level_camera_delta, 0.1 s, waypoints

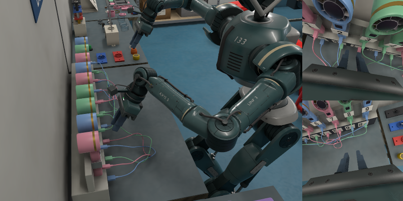R -89 571 1286, -50 86 -12, -22 1 98, 23. L -128 651 787, -51 85 -11, -22 0 98, 23. Base. Camera 791, 0 57 82, 100 1 0

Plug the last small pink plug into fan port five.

R500500500 L555478444500500498500 B500500500
